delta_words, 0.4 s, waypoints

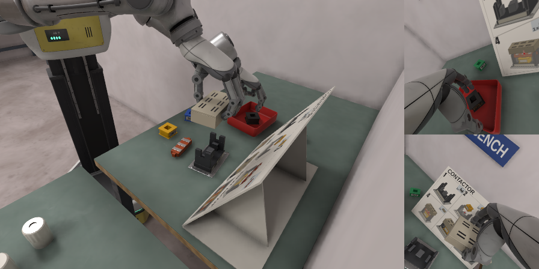R 40 265 461, 0 100 0, 88 0 -47, 51, tips 13 16 134, 25 83 135, 7 83 135, -11 84 131. L 176 438 764, 1 100 0, -100 1 6, 75, tips 11 -5 134, 26 -96 136, 7 -96 135, -11 -44 70. Camera 515, 2 60 80, 100 -4 0

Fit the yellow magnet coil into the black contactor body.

R right 0 close 15t501539490i499481496m500487496r500494499 L left 147 up 6 near 43 cw 17 open 1t500500500i500500500m500500500r500501501
